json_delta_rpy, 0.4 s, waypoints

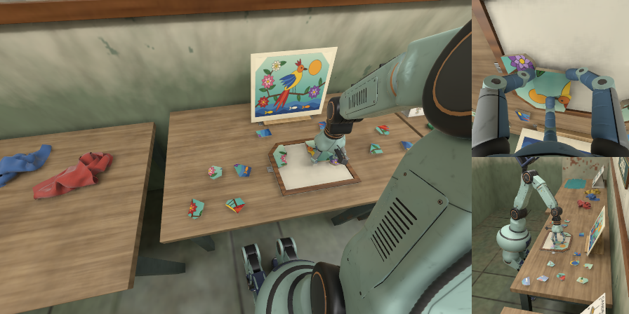R 364 -208 31, 6 -21 -98, 55 83 -15, 55, tips 0 -35 146, 30 18 146, -31 17 146. Base. Head -10 55. Camera 50 197 561, 57 -10 -82, -17 -98 0

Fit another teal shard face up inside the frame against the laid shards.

{"arm": {"position": {"x": -0.3, "y": 0.1, "z": -0.7}, "rotation": {"roll": 0.1, "pitch": 0.4, "yaw": 0.0}, "grip": 0.43, "thumb": {"thumb_x": 0.0, "thumb_y": -3.6, "thumb_z": 0.4}, "index": {"index_x": 2.3, "index_y": 2.0, "index_z": 0.2}, "middle": {"middle_x": -2.3, "middle_y": 2.0, "middle_z": 0.2}}, "head": {"pan": 0.1, "tilt": 0.0}}
